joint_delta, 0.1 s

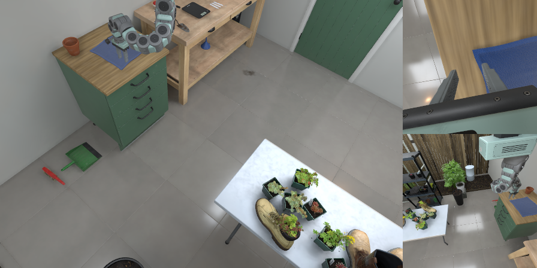R joints -33 0 -31 35 -72 -37 75, 378 165 1001, -1 0 -100, 100 5 -1, 50. Torso joints 529. Base. Camera -885 1018 2268, 30 -47 -83, -78 -63 7

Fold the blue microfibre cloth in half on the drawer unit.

R586490510508525499487500 B500500500
